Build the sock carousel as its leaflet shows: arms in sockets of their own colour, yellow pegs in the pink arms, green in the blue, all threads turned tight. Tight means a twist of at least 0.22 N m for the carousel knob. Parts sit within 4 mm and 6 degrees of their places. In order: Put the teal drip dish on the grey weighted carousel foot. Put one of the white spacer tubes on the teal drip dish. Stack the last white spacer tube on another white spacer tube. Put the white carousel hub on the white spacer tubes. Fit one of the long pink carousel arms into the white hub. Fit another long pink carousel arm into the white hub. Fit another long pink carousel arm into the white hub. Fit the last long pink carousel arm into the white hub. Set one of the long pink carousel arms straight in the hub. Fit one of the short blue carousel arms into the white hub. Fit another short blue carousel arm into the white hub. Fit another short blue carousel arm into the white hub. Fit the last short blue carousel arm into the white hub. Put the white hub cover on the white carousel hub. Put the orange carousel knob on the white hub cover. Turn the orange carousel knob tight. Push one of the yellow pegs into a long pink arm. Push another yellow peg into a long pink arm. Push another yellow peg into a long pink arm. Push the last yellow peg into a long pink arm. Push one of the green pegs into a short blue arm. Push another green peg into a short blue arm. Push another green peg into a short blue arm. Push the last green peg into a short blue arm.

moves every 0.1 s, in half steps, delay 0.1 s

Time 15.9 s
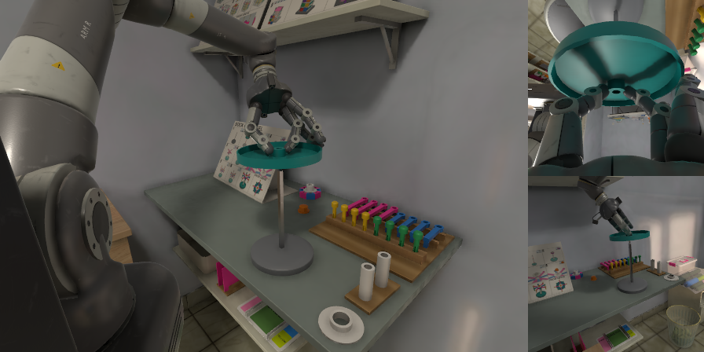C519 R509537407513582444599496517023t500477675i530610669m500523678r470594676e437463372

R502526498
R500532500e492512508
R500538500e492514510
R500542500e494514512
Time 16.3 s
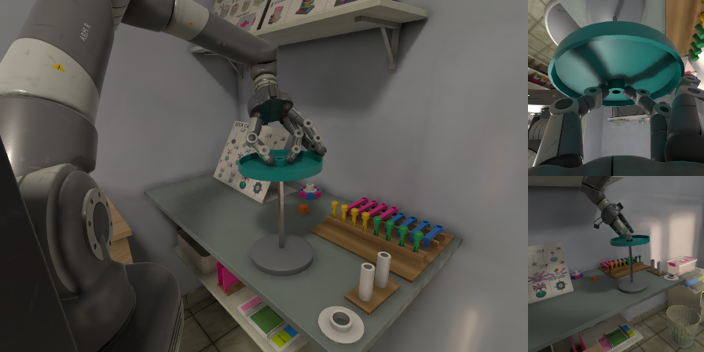C519 R509543407513583446599496517023t500477675i530610669m500523678r470594676e436464372

R502552500
R500566500
R500574502
R500576500
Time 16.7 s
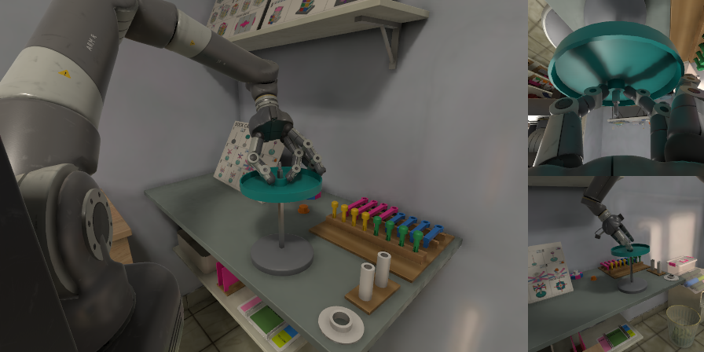C519 R509557407513583445599496517023t500477675i530610669m500523678r470594676e435468376

R500576500
R500576500
R500576500
R500574500
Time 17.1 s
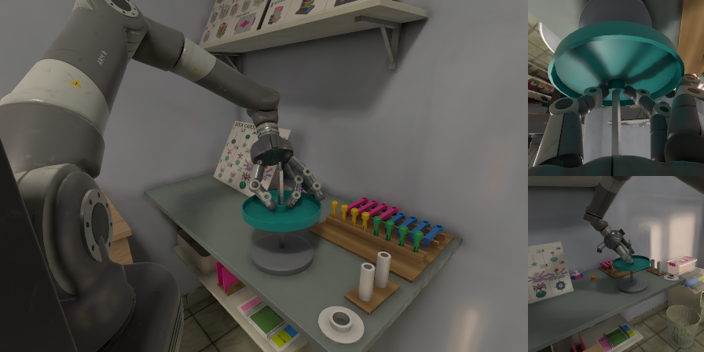C519 R509574407513583445599496517023t500477675i530610669m500523678r470594676e435475382

R500574500
R500576500e496540522
R500568500e496538520
R500554500
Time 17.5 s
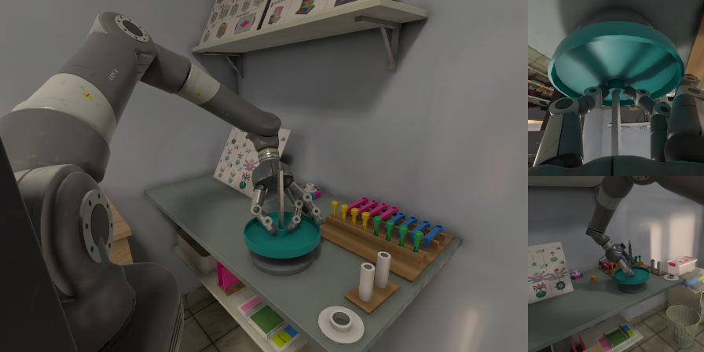C519 R509591407513583445599496517023t500477675i530610669m500523678r470594676e436484387

R500536500
R500520500
R500508500
R500502500502498500500
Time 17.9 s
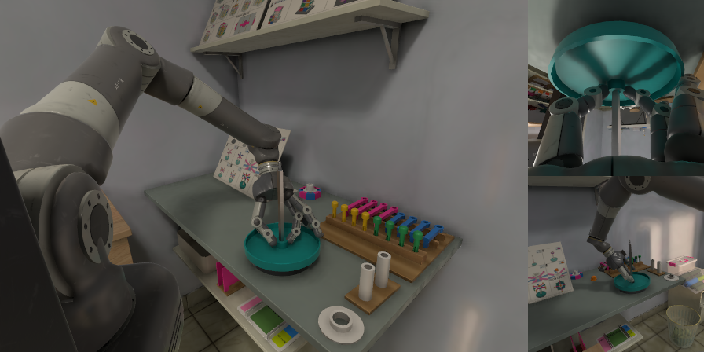C519 R509598407513583445599496517023t500477675i530610669m500523678r470594676e436489390

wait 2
R500500500500500500500t500521492i500501499m500470487
Rt500507498i500499500m500489497
R500498500t500499500i500500501m500501500
R500496500t500498500m500502500
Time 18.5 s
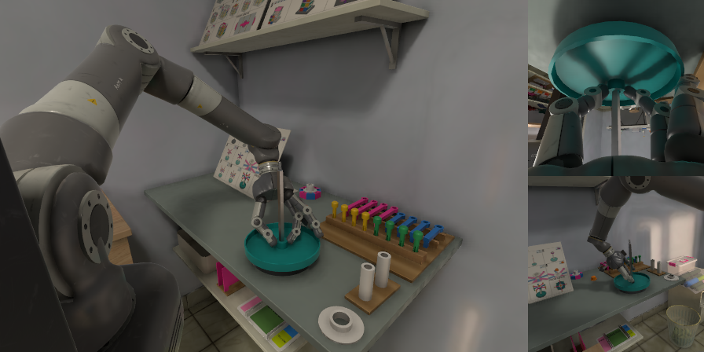C519 R509598407513583446598496517024t500476676i530610669m500523678r470594676e436489390

R500492504t500497500m500503500
R498486508t500497499i500502498m500503499
R498476516500502500500t500491500i500508494m500508500r500514493
R501468524500506500500i500511492m500507500r500517491
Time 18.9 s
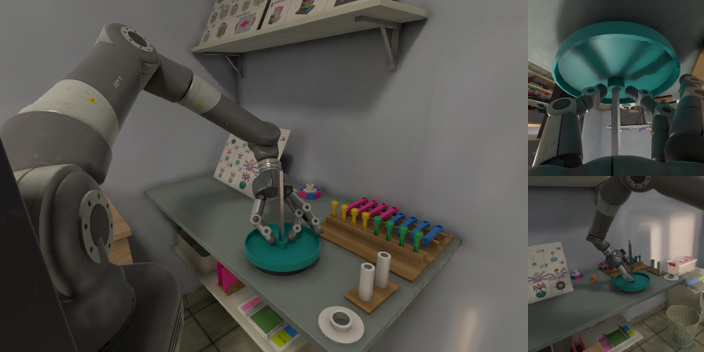C519 R509596408513583446598496517031t500472675i530610668m500527678r470595676e436488389

R515458530500514500500i500511492r500521488
R531452533500524500500i500507494r500514490
R557452525500534500500i500504496r500512491
R576454510500540502500i500504497r500508493
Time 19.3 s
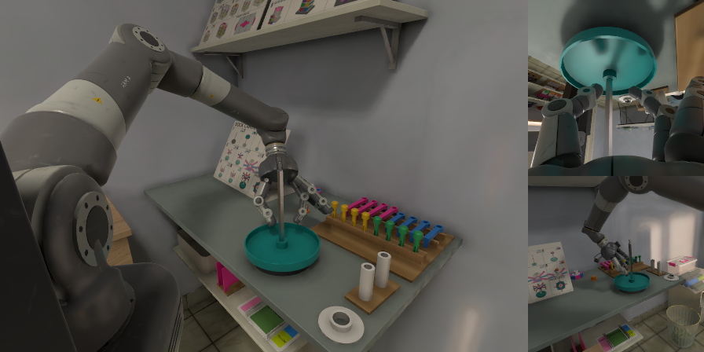C519 R513586415506583445600495504044t500465676i530621660m500533678r470617663e442489390

R590460488500536502500
R595466466500526500500r500503498
R589474446500514500500
R582480430500506500500
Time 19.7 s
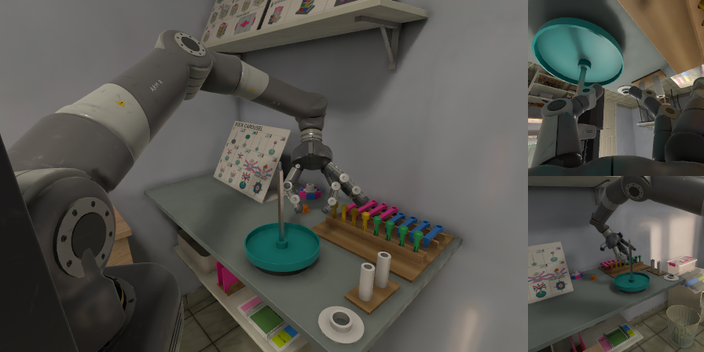C519 R533578410493583445598495480045t500465676i530624657m500533678r470625657e461492390

R576486418500498500500
R572494414500492500500e524484487
R568504414498490498500
R562512417498488498500
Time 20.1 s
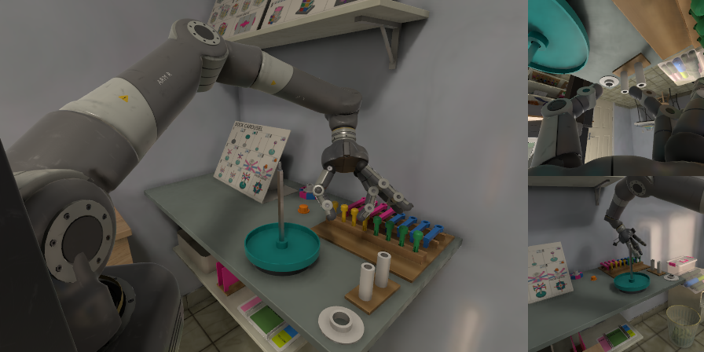C519 R550576392493583445598496482045t500465676i530625657m500533678r470625657e470488387

R556520423498488498500
R547522435498490498500
R533520457500492498500
R519514476500494498500
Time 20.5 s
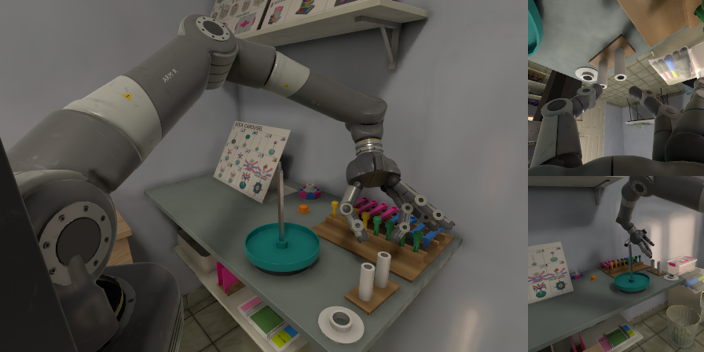C519 R561580376498583444599496490045t500465676i530625657m500533678r470625657e475487385

R508506490
R502502498
hold
hold
R500512500
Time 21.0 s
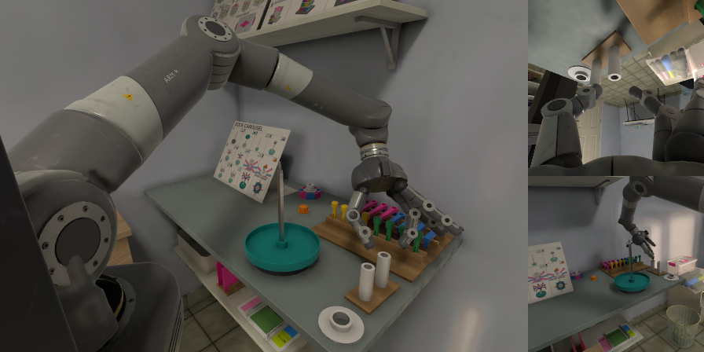C519 R563581374499583444600495492045t500465676i530625657m500533678r470625657e476487384

R500526498500500502500
R498536498
R498540500
R500532500
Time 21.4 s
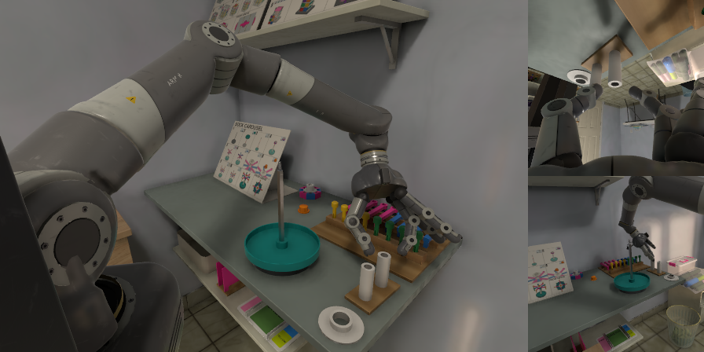C519 R563586374499583444600496492045t500465676i530625657m500533678r470625657e477490385

R500520500
R500508500
hold
hold
